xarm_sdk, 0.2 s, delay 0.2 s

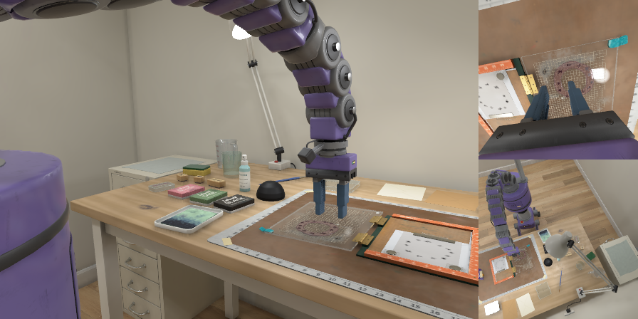R 691 -45 58, 0 -4 -100, -20 98 -4, 39. Base. Camera 64 -431 311, 67 72 -19, 73 -68 -2
arm.set_servo_cartesian([690.6, -44.7, 58.2, -177.7, -0.5, -168.5])
arm.set_gripper_position(353)
base.move(0.0, 0.0, 0.0)

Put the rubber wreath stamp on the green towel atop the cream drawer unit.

arm.set_servo_cartesian([693.5, -45.9, 49.0, -178.0, 0.1, -168.5])
base.move(0.0, 0.1, 0.0)
